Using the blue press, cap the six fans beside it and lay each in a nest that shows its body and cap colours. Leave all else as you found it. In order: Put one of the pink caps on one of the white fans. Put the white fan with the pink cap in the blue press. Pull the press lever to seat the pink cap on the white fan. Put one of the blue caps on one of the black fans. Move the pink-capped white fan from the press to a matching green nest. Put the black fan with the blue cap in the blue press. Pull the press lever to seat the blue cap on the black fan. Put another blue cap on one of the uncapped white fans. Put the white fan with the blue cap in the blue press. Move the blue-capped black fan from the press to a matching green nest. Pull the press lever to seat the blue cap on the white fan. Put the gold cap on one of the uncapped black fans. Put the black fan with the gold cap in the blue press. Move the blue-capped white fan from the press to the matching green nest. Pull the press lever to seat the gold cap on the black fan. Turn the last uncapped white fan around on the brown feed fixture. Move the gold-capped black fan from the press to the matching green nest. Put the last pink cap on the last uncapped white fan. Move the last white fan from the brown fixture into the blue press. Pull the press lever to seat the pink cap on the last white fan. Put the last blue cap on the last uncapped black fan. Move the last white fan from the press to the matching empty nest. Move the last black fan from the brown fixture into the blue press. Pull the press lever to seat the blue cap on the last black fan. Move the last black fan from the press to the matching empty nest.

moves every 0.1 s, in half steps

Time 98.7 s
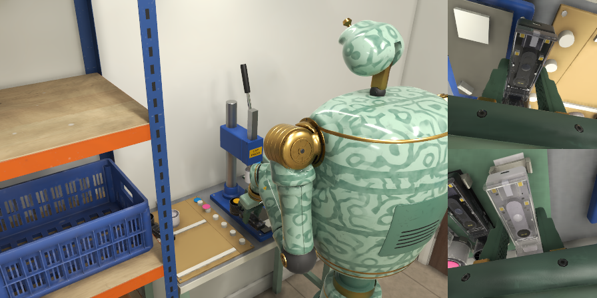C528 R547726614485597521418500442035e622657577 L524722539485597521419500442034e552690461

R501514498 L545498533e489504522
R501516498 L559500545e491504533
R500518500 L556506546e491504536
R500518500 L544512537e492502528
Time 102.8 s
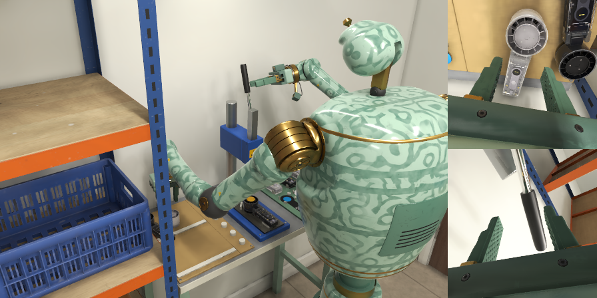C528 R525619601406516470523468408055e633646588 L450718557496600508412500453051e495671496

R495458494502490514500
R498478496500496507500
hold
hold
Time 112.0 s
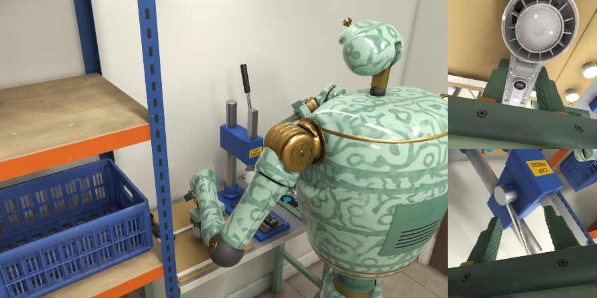C528 R546654578416555499478464409055e657653587 L490730520507599490581500558034e503679456

R532584456495522469500 L501520498
R525582456496522468497 L500518500
R516582457496522468500e465524487 L500510500500500500500
R510584460495522469500 L500504500500500500517
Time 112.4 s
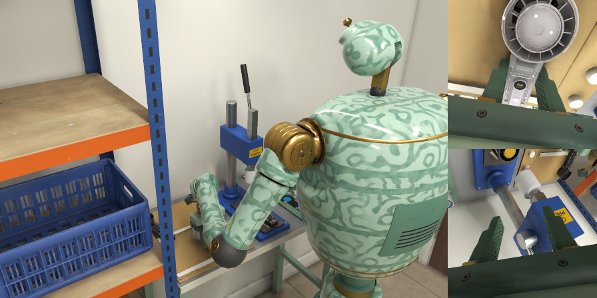C528 R551669570429570508459468415052e654657584 L490733520507599489582500558034e505680457

R500584460495522469500 Le507504500
R493582462496522468500
R486584462496522468500
R477582463495522469500
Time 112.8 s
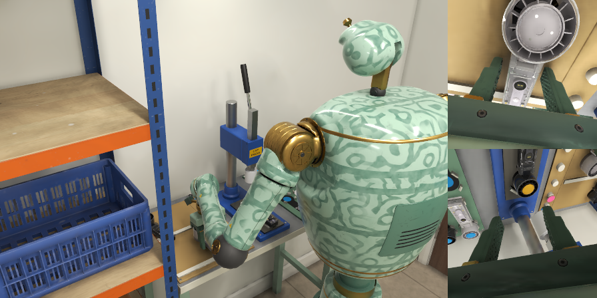C528 R549689560452586517437479425052e641662580 L490734520507599490582500558051e506681457

R470582463495522469500
R464582464498522469500 L500496500
R460580466497522470500 L500480500
R462574467496520472500 L501460498
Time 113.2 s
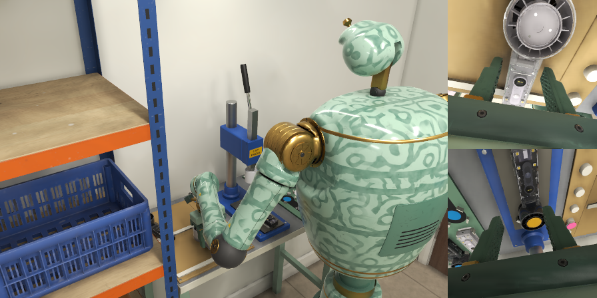C528 R541707553475595521422493437052e623666570 L490731520507599490582500558051e505680457

R472556474498516479500 L501440498500494500500
R480534483499510487500 L500430500498488499500e457474498
R491516491499504494500 L499444502498484499500e464476501
L498466503498484499500
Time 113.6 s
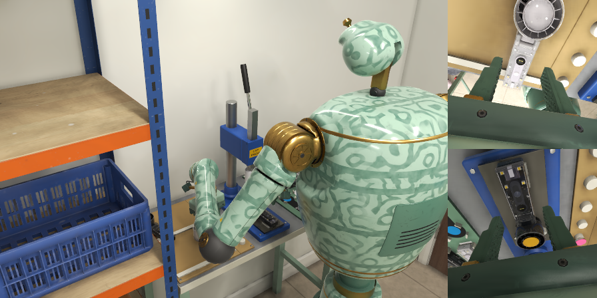C528 R537714550485597522418501442052e614666563 L489719520508599490576500565051e497675456

hold
L502496501
hold
hold
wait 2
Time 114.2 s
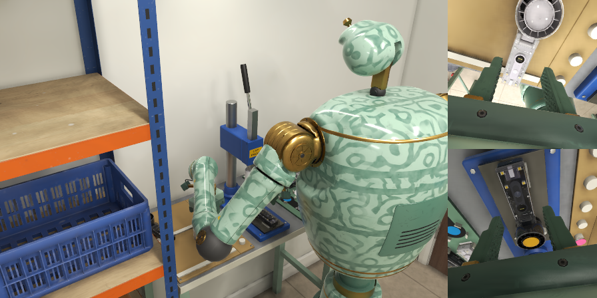C528 R537714550485596521418500442052e614666563 L489718521508599490574500567051e495674456

hold
L499498502
hold
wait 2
R499516502 L500500503502494501491
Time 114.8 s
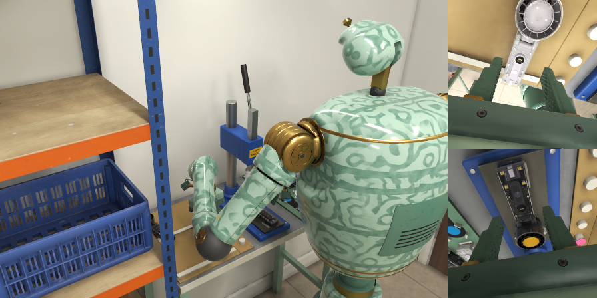C528 R537714550485596521418500442052e614666563 L489718521508599490574500567051e495674456

R498534506 L500500510501486498500
R496552509 L499498519501476498500
R496560512 L498498526500468500500
R496552509 L499498529500464500500e499506524
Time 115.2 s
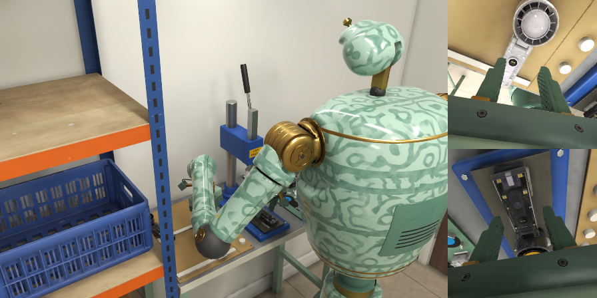C528 R536724552485597521419500442052e614668561 L489718525510599492563500578042e495674459

R497536508 L498498530501462498500e501506526
R498516503 L498496530501462498500e499504524
R500504500500500500478 L498498530501462498500e499502524
L499498532501462498500e499504524
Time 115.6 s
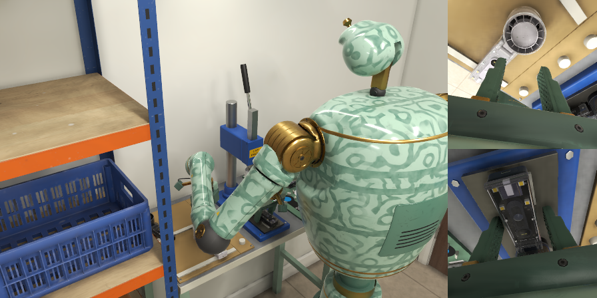C528 R536729553485597521419500442052e614669560 L488717531512599496538499592042e495675464

R500500500 L498498530501462498500e502504524
L498498530501462498500e502504524
L498496530500462500500e502502524
R500500500499500502494 L498498530500462500500e502502524
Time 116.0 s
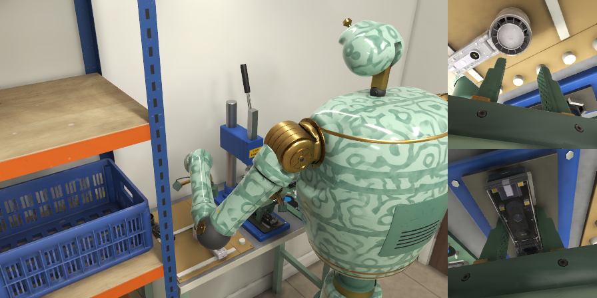C528 R536729553485597521419500442035e614669560 L488717538513599499511499599042e495676469

R501496498 L499498532501462498500e505502524
R504484495500500500500 L499498532501462498500e505504524
R511468495 L498496530501462498500e505504524
R535462510 L496498529501462498500e505504524
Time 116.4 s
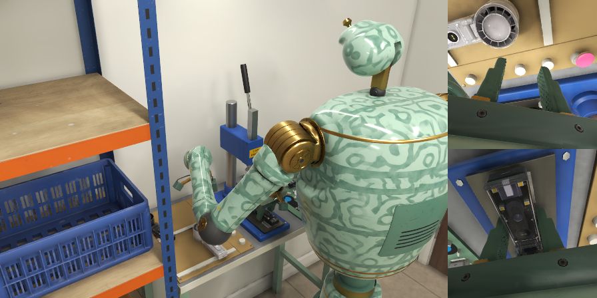C528 R537725552485597521419500442035e615669561 L487717545514599503483499598042e496676474

R560466529 L496498532500462500500e507504525
R579482548 L499498532500462500500e509504524
R588498559 L498498530501462498500
R593504563 L496500529501462498500
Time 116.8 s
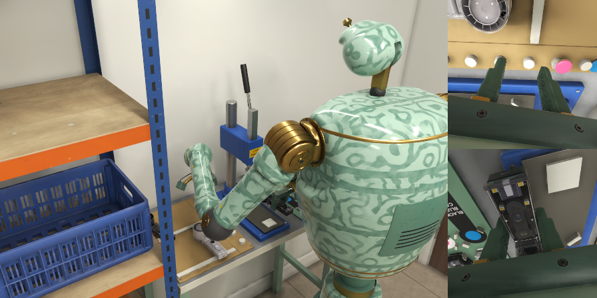C528 R552721561484597521419499442035e630669570 L486717551513599507456499590042e497677479

R593506563 L495500531501462498500
R590506563 L496500532500462500500
R590506563e595480530 L498500530500462500500
R590504563e594474524 L498500530501462498500
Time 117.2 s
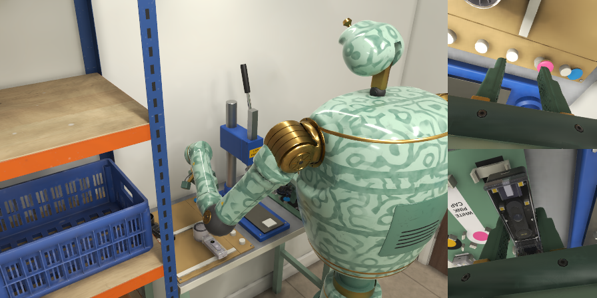C528 R571723574485597521418500442035e651667577 L485718558510599510432500574042e499677485

R590504563e594472517 L496500529501462498500
R591504562500502500500e592472510 L496498529500462500500
R590504563e588470505 L496500529500462500500
R588504562e583466501 L495500531501462498500
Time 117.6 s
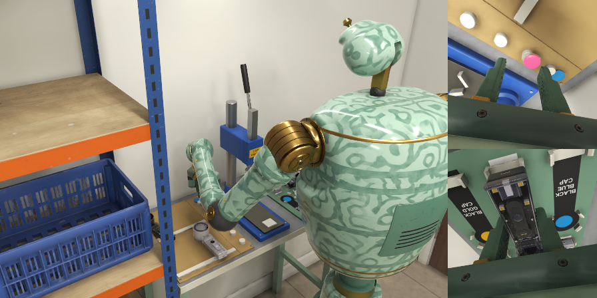C528 R591724588485597520418499443035e671661579 L485718565508599513414500551042e501677490

R582504557 L495500531501462498500
R563502543 L496500529503464500500
R543502529 L497500528500466500500
R521500515503502500500 L497498520500474500500
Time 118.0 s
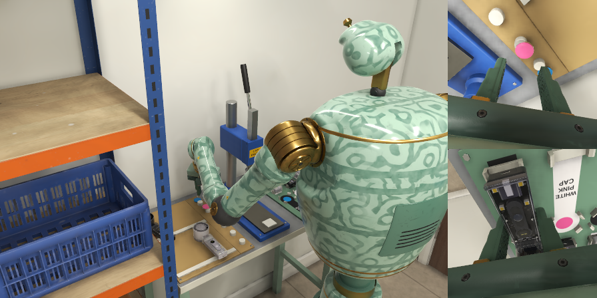C528 R604725597485597520418499443035e683655578 L484718571504599515404500527042e503677496

L498498513500482500500
hold
hold
hold
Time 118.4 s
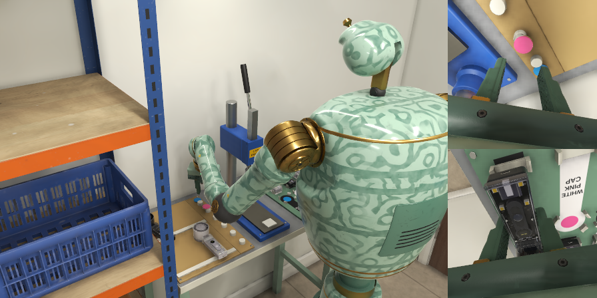C528 R605725598486597521418500443035e683655578 L483718573503599515402500519042e504676498

L500500500
hold
L500502500
R500508500 L501514498
R501520498 L501532498
R501528498 L501550498
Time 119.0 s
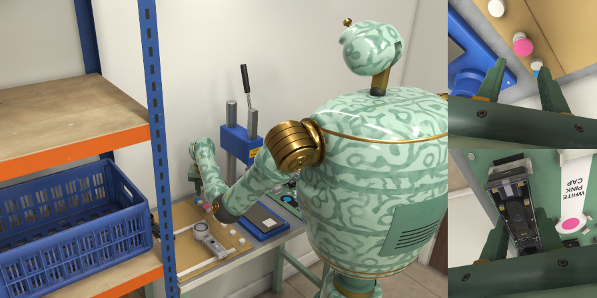C528 R605727598486597521418500443035e683656578 L484722573503599515402500519042e504677497

R500528500 L501560498502498501500
R500524500 L501550498
R501520498 L500530497
R501512498 L500514500
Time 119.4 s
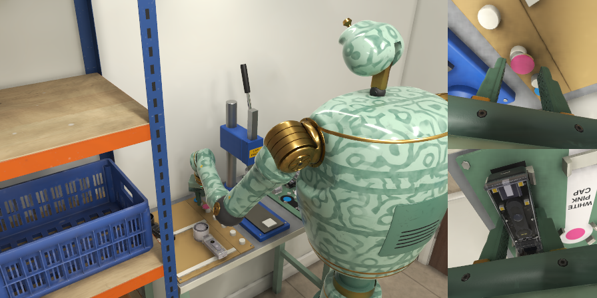C528 R605733598486597521418500443035e682658576 L484732572502599515402499518042e506678496

hold
L500498500
hold
R500500500499498502517 L501498498500500500484
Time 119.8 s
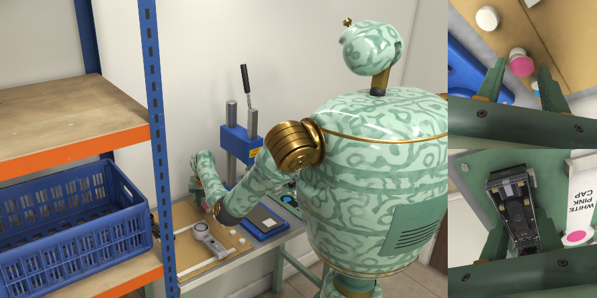C528 R605734598486597522418500443035e682659576 L484733572502599516402499518042e506678496

hold
R501498498500500500500
hold
L500500500501500498495
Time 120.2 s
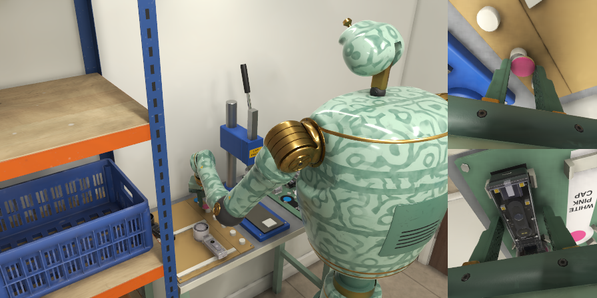C528 R605734598485597521418500443052e682658576 L484732572502599516402499518030e506678496

R500500500
hold
hold
R501490498 L498490499
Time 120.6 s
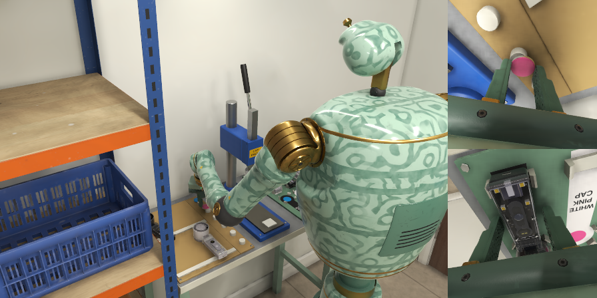C528 R605734598485597521418500443052e682659576 L484732572503599516402500518029e506678496

R502474497 L500474497
R501448496500500500503 L501446496e502500504
R499420492 L501418491
R483406493501494508500 L500414470
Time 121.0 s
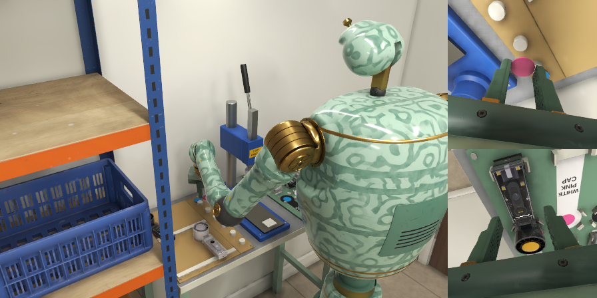C528 R605721597484596521418499442055e684655578 L484719571503599517402500518029e506678496

R460408498503484520500 L497434433497502500500
R442410502503478527500 L495460405
R432412502503478530500 L493480391e493516408
R429414502502478531500 L493490388e496512400
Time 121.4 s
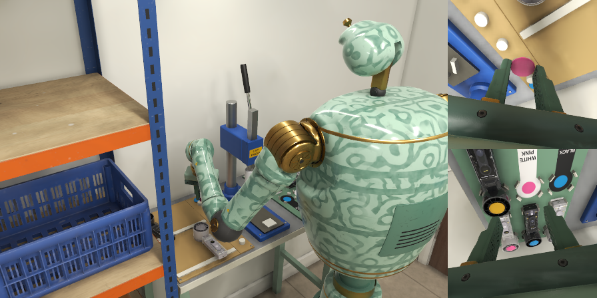C528 R592702598463591519429485431055e685649581 L482711552503599516402499519029e503680482

R428412504504478532500 L494494389e497504396
R430412504504476532500 L495496405e499498410
R432412502504476532500 L496496430
R430412504504478532500 L498498459
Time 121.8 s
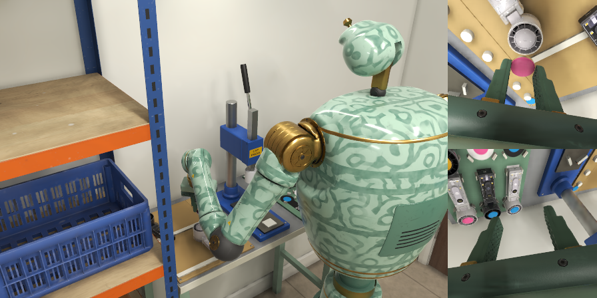C528 R579685598442581514445474421055e683646584 L481710535503599516402500519029e503681464

R432412505503478530500 L499500482
R432410505503478530500
R432412502504478532500 L500500500
R433412500504478532500
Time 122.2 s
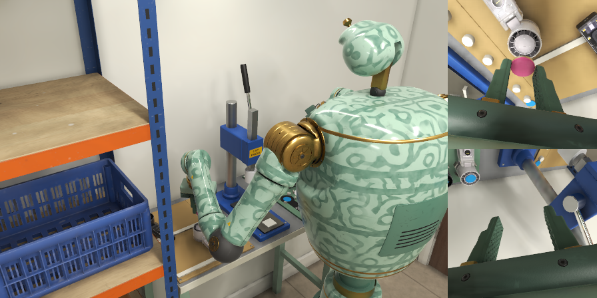C528 R562665599423563503468465412055e676645587 L481710533503599515402500519029e503680461

R434408502504478532500
R434408502504478532500
R436410500504478532500
R436410500505478531500
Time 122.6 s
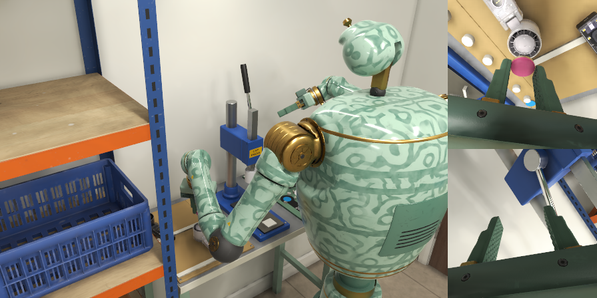C528 R548645600411544491491463408055e666644591 L481710533503599515402500519029e503680461

R437408501505478531500
R437408501504478532500
R437410501504478532500
R438410500504478532500
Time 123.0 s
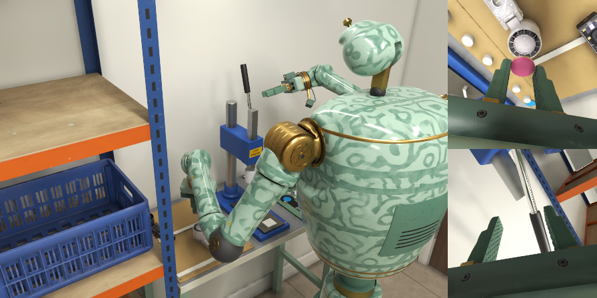C528 R534626600406523476515466407055e651643592 L481710533503599515402500519029e503680462

R441412499503478530500
R450424501503482527500
R466446500501488518500
R481468499502494511500
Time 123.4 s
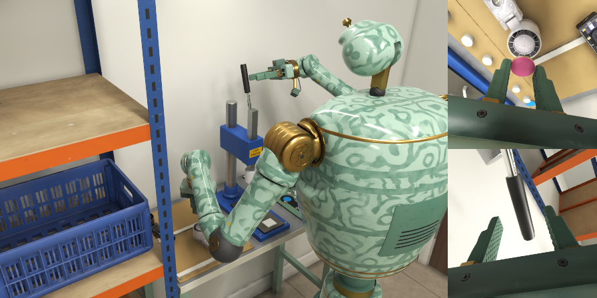C528 R525612600407509464532471410055e635640591 L481710533503599515402500519029e503680462

hold
hold
R502500501
hold
L500508500
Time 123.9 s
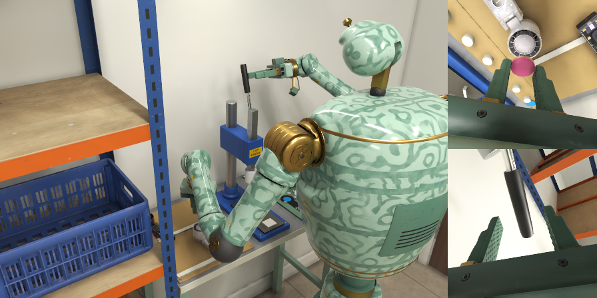C528 R524611600407508464532472410055e633640591 L481710533503599515402500519029e503680461

L500524500
L500542500
L497554500
L497552500e533516502
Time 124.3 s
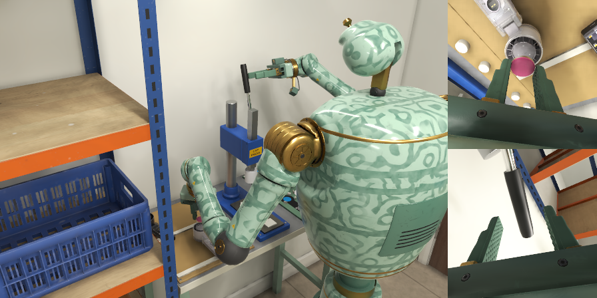C528 R524611600407508464532472410055e633640591 L481718533503599515402501519029e508683462

L500536500
L501520498
L501508498
L500502500
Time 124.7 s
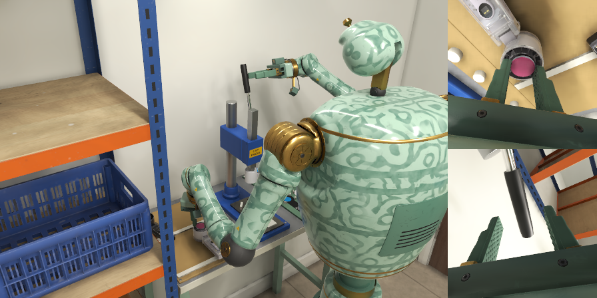C528 R524611600407508464532472410055e633640591 L481724533503599515402500519029e511684462

hold
L500500500500500500510
L500500500500500500504
hold
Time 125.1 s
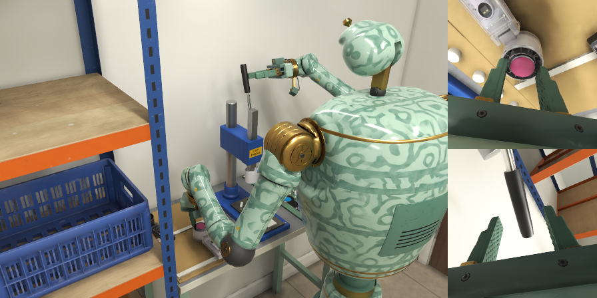C528 R524611600407508464532472410055e633640591 L481724533503599515402500519033e511684462

L501498498
L501490498502500501508
L501478498
L501468498500492500518
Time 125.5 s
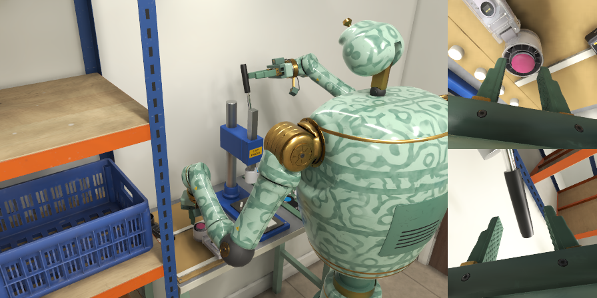C528 R524611600407508464532472410055e633640591 L481721533503599516402500518051e510684462

L502464497503480500500
L508474489504470501500e514506491
L517490477504466501500e533510479
L521500468504466498500e541510471
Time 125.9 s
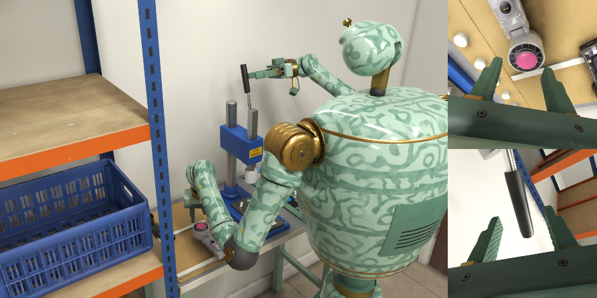C528 R524611600407508464532472410055e633640591 L483717530498598519400499496051e513685459

L522504467506466499500
L524506468504466501500
L524504468504466501500
L522504467504466501500
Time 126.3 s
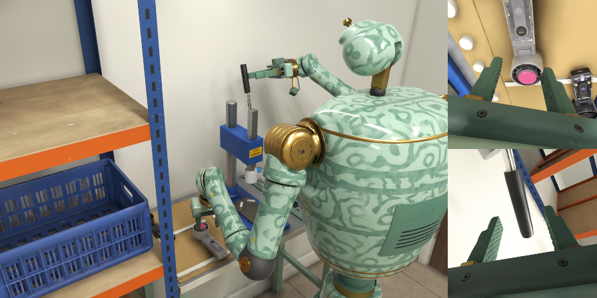C528 R524611600407508464532472410055e633640591 L488718523492597521404499471051e523686452

L523506465504464501500
L522506467506466499500
L524504468504468498500
L519502474503472500500
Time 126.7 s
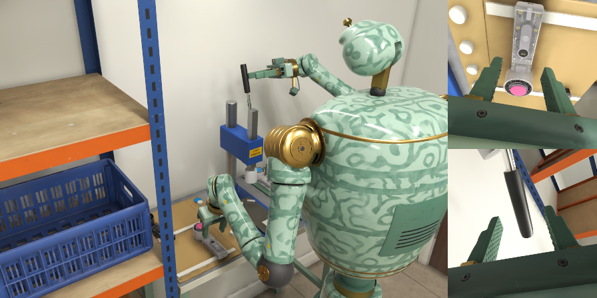C528 R524611600407508464532472410055e633640591 L493719516487597522414500448051e534686446

L513502482502480501500
L507502488502488501500
hold
hold
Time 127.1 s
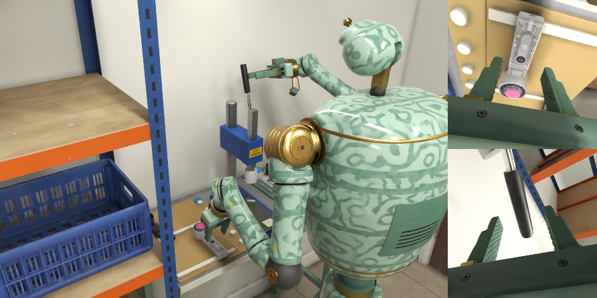C528 R524611600407508464532472410055e633640591 L494719514485596522419500442051e539686444

hold
L499516504
L496534509
L491552513
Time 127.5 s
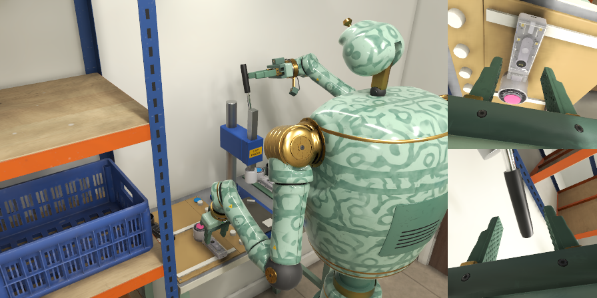C528 R524611600407508464532472410055e634640591 L493724515485596521418500442051e539686444

L489560515500498500500
L493552512
L497534508
L498516503
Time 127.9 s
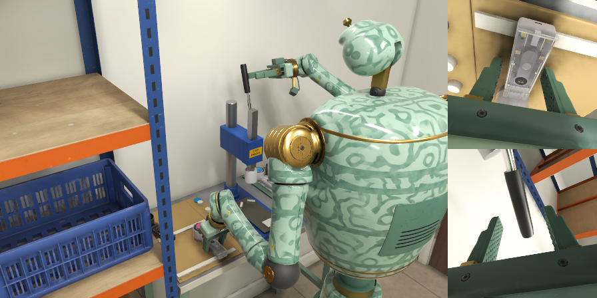C528 R524611600407508464532472410055e633640591 L492734517485597521419500442051e538686445

hold
hold
L500500500500500500478
hold
